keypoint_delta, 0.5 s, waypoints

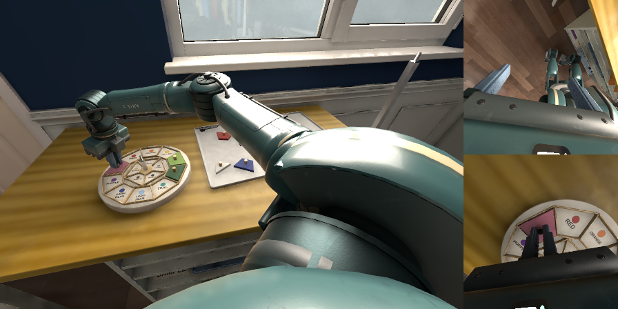R -377 394 428, -20 98 7, 35 0 94, 10. L -386 23 -179, 0 100 0, 61 0 79, 110. Base. Head -52 40. Camera 446, 0 64 77, 100 0 0

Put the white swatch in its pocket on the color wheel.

R500500500495500486505500514 L500500500 B500500500
